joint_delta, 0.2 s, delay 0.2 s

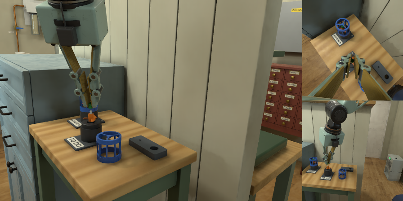R joints -22 51 76 -28 47 85, 987 256 125, 26 -27 -93, -71 -70 0, 10. Torso joints 166. Camera 434 516 276, 74 -63 -25, -64 -77 4

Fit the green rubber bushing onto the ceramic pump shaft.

R500505501498496504490
